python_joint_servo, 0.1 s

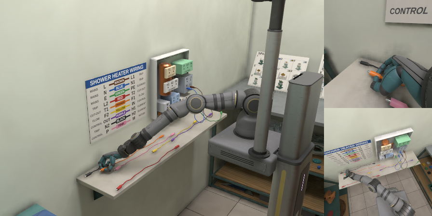R joints -35 87 26 44 67 -9 -36, 521 525 8, -6 67 -74, 100 7 -1, 1, tips 14 29 90, 15 47 92, 5 37 53. Torso joints 590. Base. Camera -510 1363 835, 59 -72 -37, -77 -63 1
arm.servo_j([-0.614, 1.512, 0.456, 0.767, 1.174, -0.153, -0.635])
arm.gripper.move(0.001)
arm.move_thumb(0.014, 0.029, 0.090)
arm.move_index(0.015, 0.047, 0.092)
arm.move_middle(0.005, 0.037, 0.053)
torso.move(0.590)
base.move(0.000, 0.000, 0.000)

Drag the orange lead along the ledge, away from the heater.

arm.servo_j([-0.625, 1.558, 0.464, 0.709, 1.150, -0.148, -0.626])
arm.gripper.move(0.000)
arm.move_thumb(0.016, 0.038, 0.086)
arm.move_index(0.018, 0.037, 0.085)
